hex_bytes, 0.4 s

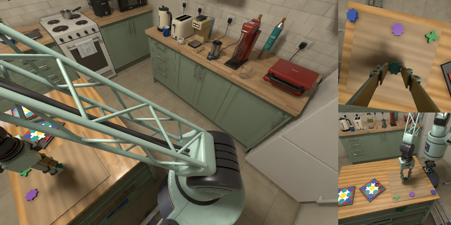R -607 743 180, 1 100 -1, -74 2 68, 51. Base. Camera 821, 0 81 58, 100 0 0

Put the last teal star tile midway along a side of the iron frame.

766CAD7F1801812778C57800800800
